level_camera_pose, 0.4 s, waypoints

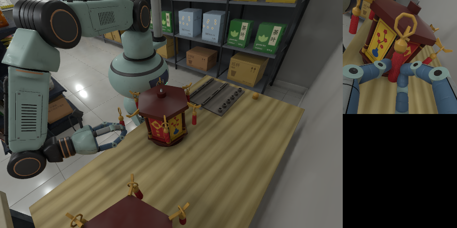R -205 402 353, 78 25 57, 59 -1 -81, 11, tips 0 -22 147, 8 5 142, -5 8 146. Base. Camera 562, -5 69 72, 100 8 0
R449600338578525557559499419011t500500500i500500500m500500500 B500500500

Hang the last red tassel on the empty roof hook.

R449602339574528561561510421000t500512495i496498497m510486491
